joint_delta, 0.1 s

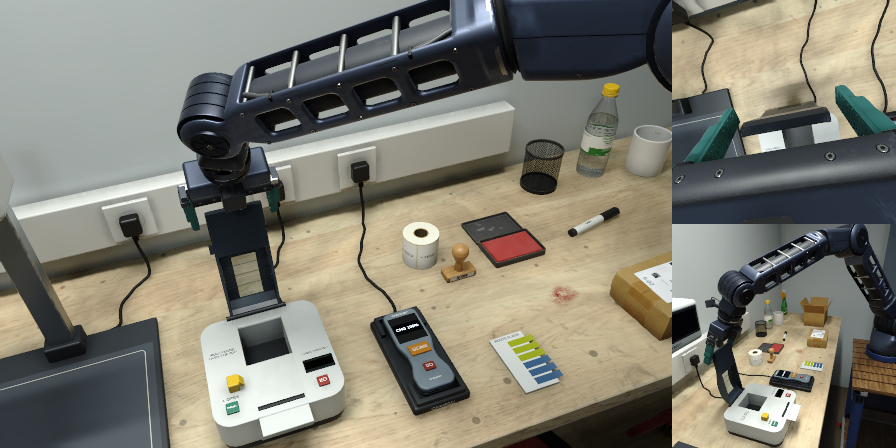R joints -46 39 11 71 -30 59 67, 753 598 250, 40 0 -92, -1 -100 0, 110. Camera 44 634 756, 76 -21 -62, -31 -95 -6

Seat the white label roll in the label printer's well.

R501496502492503510494500
